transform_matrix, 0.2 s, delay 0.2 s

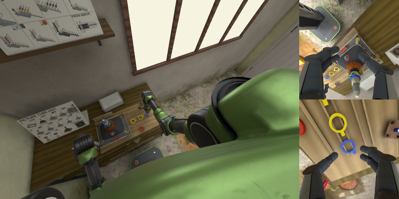R 486 -192 882, 8 1 -100, 95 -30 7, 54, tips 0 -36 145, 12 35 147, -12 35 147. L 348 270 1073, 0 0 -100, 76 65 0, 46, tips 0 31 145, 12 -31 147, -12 -31 146. Base. Camera 94 -30 1820, 47 -23 -85, -43 -90 0
right matrix: 0.297 0.952 0.077 0.486 0.954 -0.298 0.010 -0.192 0.033 0.070 -0.997 0.882; gripper: 0.054; thumb: 0.000 -0.036 0.145; index: 0.012 0.035 0.147; middle: -0.012 0.035 0.147
left matrix: -0.650 0.760 -0.001 0.348 0.760 0.650 -0.004 0.270 -0.003 -0.004 -1.000 1.073; gripper: 0.046; thumb: 0.000 0.031 0.145; index: 0.012 -0.031 0.147; middle: -0.012 -0.031 0.146
base: 0.000 0.000 0.000

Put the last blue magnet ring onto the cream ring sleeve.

right matrix: 0.106 0.994 0.004 0.487 0.994 -0.106 -0.001 -0.191 -0.001 0.004 -1.000 0.859
left matrix: -0.649 0.761 -0.001 0.349 0.761 0.649 -0.005 0.270 -0.004 -0.004 -1.000 1.073; thumb: 0.000 0.032 0.145
